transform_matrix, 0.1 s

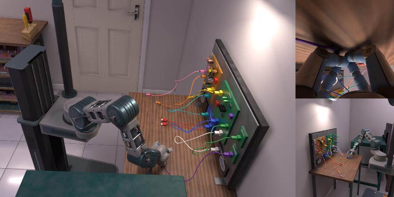R 546 -49 21, 21 70 -68, -53 67 52, 4, tips 0 -1 145, 13 0 153, 0 21 158, -22 0 158. Base. Camera 528 -918 1068, -9 78 -62, 98 18 9
matrix: -0.821 -0.529 0.214 0.546 -0.247 0.668 0.702 -0.049 -0.514 0.524 -0.679 0.021; gripper: 0.004; thumb: 0.000 -0.001 0.145; index: 0.013 0.000 0.153; middle: 0.000 0.021 0.158; ring: -0.022 0.000 0.158
base: 0.000 0.000 0.000

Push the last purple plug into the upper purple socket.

matrix: -0.821 -0.529 0.214 0.546 -0.247 0.668 0.702 -0.049 -0.514 0.524 -0.679 0.022; gripper: 0.041; thumb: 0.000 -0.030 0.157; index: 0.030 0.000 0.157; middle: 0.000 0.030 0.158; ring: -0.030 0.000 0.157
